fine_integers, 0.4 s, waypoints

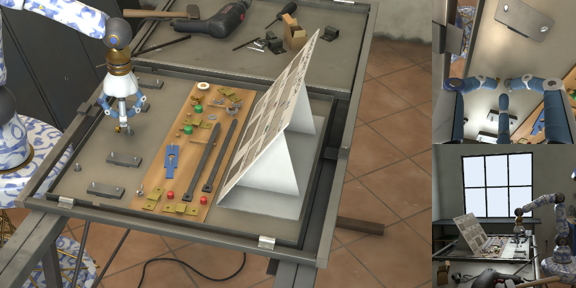R 398 55 937, 0 0 -100, 99 -12 0, 25, tips 0 -21 133, 18 10 133, -18 10 133. Base. Camera 1014 -1362 2024, -20 77 -61, 97 26 1
39824,5519,93745,-23491,-20841,18,2500,0,-2083,13251,1763,1032,13282,-1767,986,13276,0,0,0

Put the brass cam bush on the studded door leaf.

39380,6047,92453,-24070,-20150,81,2542,0,-2105,13254,1793,1059,13279,-1796,1012,13273,2,-1,0
